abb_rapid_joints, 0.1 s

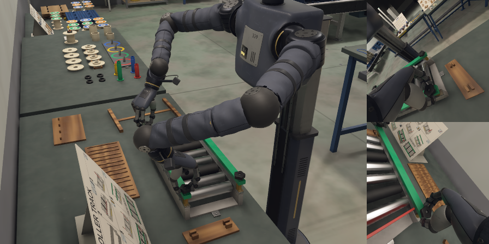R joints 68 58 -98 120 39 -46 49, 462 -163 114, -2 0 -100, 85 53 -1, 27, tips 15 25 124, 23 68 125, 5 68 125, -10 43 56, -22 42 51. L joints 82 40 -108 78 115 -93 -139, 460 261 114, 0 -1 -100, 99 12 0, 28, tips 15 -24 124, 24 -67 126, 6 -67 125, -10 -43 56, -22 -42 51. Torso joints 827. Base. Camera 756 1094 830, -29 -82 -49, -94 34 -2
T_ROB_R: MoveAbsJ [68.4,57.9,-97.7,120.0,39.1,-45.9,48.7], vmax, fine, tool0;
T_ROB_R: g_MoveTo 27.5;
T_ROB_R: Set_thumb [14.7,25.1,124.0];
T_ROB_R: Set_index [23.4,67.5,125.3];
T_ROB_R: Set_middle [5.4,67.7,125.4];
T_ROB_R: Set_ring [-9.8,42.6,55.6];
T_ROB_R: Set_little [-22.0,41.7,50.8];
T_ROB_L: MoveAbsJ [82.1,40.0,-108.0,77.7,114.6,-93.4,-139.0], vmax, fine, tool0;
T_ROB_L: g_MoveTo 27.8;
T_ROB_L: Set_thumb [15.2,-24.2,124.4];
T_ROB_L: Set_index [24.0,-66.7,126.0];
T_ROB_L: Set_middle [5.9,-67.3,124.9];
T_ROB_L: Set_ring [-10.4,-42.6,55.9];
T_ROB_L: Set_little [-22.0,-41.9,51.1];
Set_torso [826.9];
Set_base [0.0,0.0,0.0];

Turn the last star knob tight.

T_ROB_R: MoveAbsJ [61.1,53.3,-91.4,124.2,25.2,-67.8,76.6], vmax, fine, tool0;
T_ROB_R: g_MoveTo 13.0;
T_ROB_R: Set_thumb [16.8,36.9,122.1];
T_ROB_R: Set_index [22.7,61.9,124.0];
T_ROB_R: Set_middle [6.3,59.4,123.0];
T_ROB_R: Set_ring [-10.0,42.1,55.9];
T_ROB_R: Set_little [-21.4,41.0,51.2];
T_ROB_L: MoveAbsJ [83.7,35.9,-110.7,81.8,104.4,-98.9,-155.3], vmax, fine, tool0;
T_ROB_L: g_MoveTo 12.6;
T_ROB_L: Set_thumb [15.4,-38.1,121.4];
T_ROB_L: Set_index [23.3,-58.6,123.8];
T_ROB_L: Set_middle [5.8,-62.8,124.0];
T_ROB_L: Set_ring [-10.6,-42.7,55.9];
T_ROB_L: Set_little [-21.4,-41.1,51.6];
